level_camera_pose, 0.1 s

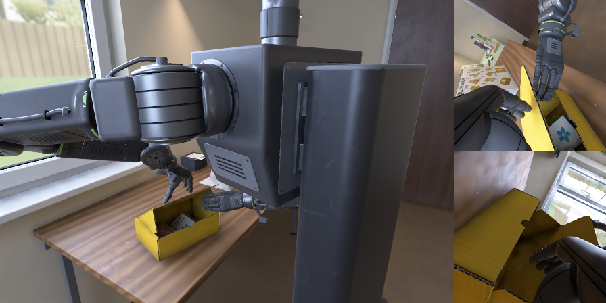R -44 437 817, -60 30 74, -79 -8 -61, 80, tips 12 -7 104, 18 85 105, 3 85 105, -11 86 102, -24 85 87. L -150 345 705, -21 96 18, -63 0 -78, 79, tips 13 7 104, 18 -85 105, 4 -85 105, -11 -86 102, -23 -84 88. Base. Camera 552, 0 29 96, 100 1 0
R489609454440530574421492439080t500500500i500500500m500500500r500500500l500500500 L463586426479596518437500422079t500500500i500500500m500500500r500500500l500500500 B500500500

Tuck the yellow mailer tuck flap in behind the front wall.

R499608460440545567424495435081r500499500l500500501 Lt501500501i500501500l500499500
